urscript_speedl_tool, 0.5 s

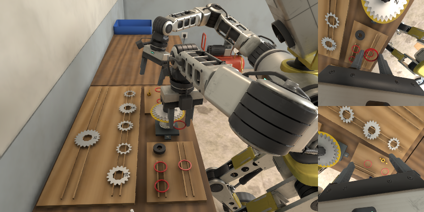R -28 410 813, -22 97 -10, -70 -8 71, 101. L 67 407 504, 0 100 -1, 98 0 22, 41. Base. Camera 554, 1 57 82, 100 -1 0

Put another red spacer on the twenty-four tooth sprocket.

speedl(in_tool([-0.002, 0.002, 0.005, 0.01, 0.00, 0.00]), a=5) # right
rq_move(21) # right
speedl(in_tool([0.203, 0.004, -0.057, 0.00, 0.00, 0.00]), a=5) # left
rq_move(184) # left
set_base([0.000, 0.000, 0.000])
